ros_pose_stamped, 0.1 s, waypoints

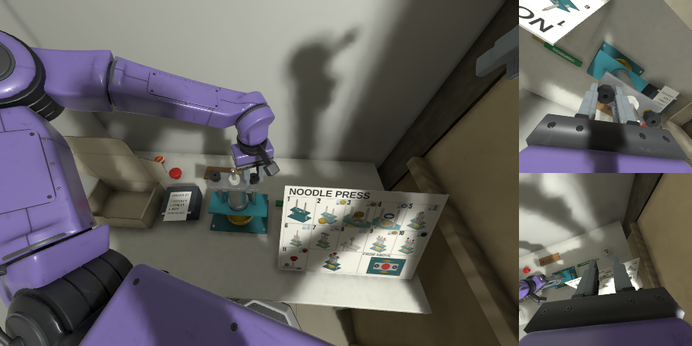R 499 -199 575, 50 5 -86, 11 -99 0, 28. L 427 151 247, -1 1 -100, -61 79 1, 29. Base. Camera 121 25 692, 58 20 -79, 33 -94 0
right_pose: {position: {x: 0.4988, y: -0.1992, z: 0.5746}, orientation: {x: -0.964, y: -0.052, z: -0.260, w: 0.012}}
right_gripper: {position: 0.0276}
left_pose: {position: {x: 0.4268, y: 0.1508, z: 0.2475}, orientation: {x: 0.322, y: -0.947, z: -0.004, w: 0.002}}
left_gripper: {position: 0.0287}
base: {forward: 0.0000, left: 0.0000, turn_left: 0.000}

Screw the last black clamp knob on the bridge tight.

right_pose: {position: {x: 0.4996, y: -0.1998, z: 0.5748}, orientation: {x: -0.964, y: -0.055, z: -0.260, w: 0.013}}
left_pose: {position: {x: 0.4270, y: 0.1511, z: 0.2477}, orientation: {x: 0.128, y: -0.992, z: -0.004, w: 0.002}}
left_gripper: {position: 0.0000}
